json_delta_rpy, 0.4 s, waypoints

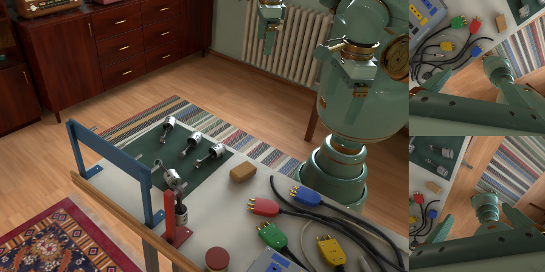R 407 56 1199, 0 0 -100, 0 -100 0, 110. L 298 400 1199, -1 0 -100, -1 -100 0, 110. Camera 649 1024 1606, -6 -78 -62, -100 5 3

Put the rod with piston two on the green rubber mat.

{"right": {"position": {"x": -0.1, "y": 0.1, "z": -40.5}, "rotation": {"roll": 0.1, "pitch": 0.6, "yaw": 0.0}}, "left": {"position": {"x": -0.5, "y": 0.3, "z": -40.9}, "rotation": {"roll": 0.1, "pitch": 0.0, "yaw": -0.1}}}
